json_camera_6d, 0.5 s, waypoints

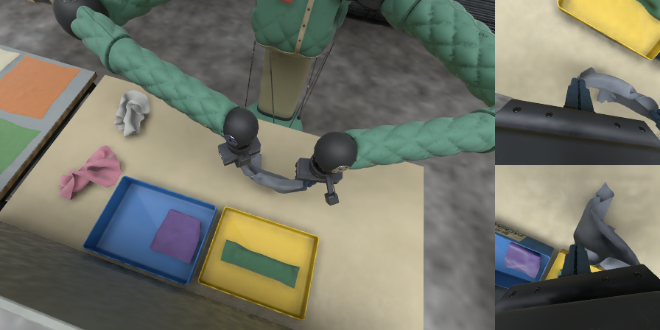R -26 -7 719, -4 39 92, 91 -36 19, 2. L 182 54 680, -4 39 92, -99 -11 1, 2. Base. Camera 847, 4 -39 -92
{"right": {"position": [-0.026, -0.007, 0.719], "rotation": [-0.406, -0.848, 0.341, 0.913, -0.360, 0.192], "gripper": 0.002}, "left": {"position": [0.182, 0.054, 0.680], "rotation": [-0.108, 0.913, -0.394, -0.993, -0.114, 0.010], "gripper": 0.002}, "base": [0.000, 0.000, 0.000]}

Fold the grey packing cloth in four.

{"right": {"position": [-0.069, -0.044, 0.658], "rotation": [-0.414, -0.845, 0.338, 0.909, -0.367, 0.195], "gripper": 0.000}, "left": {"position": [0.140, 0.020, 0.628], "rotation": [-0.407, 0.835, -0.371, -0.913, -0.388, 0.128], "gripper": 0.000}, "base": [0.000, 0.000, 0.000]}
